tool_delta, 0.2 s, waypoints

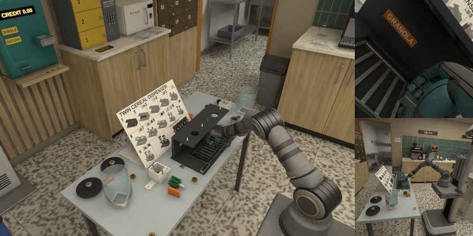R 166 857 992, -16 98 15, -77 -22 60, 26, tips 12 20 104, 18 59 105, 3 58 105. Base. Camera 887, -1 57 82, 100 1 0

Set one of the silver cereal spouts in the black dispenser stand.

R499498486494500500501t500499500i500500500m500500500 B500500500
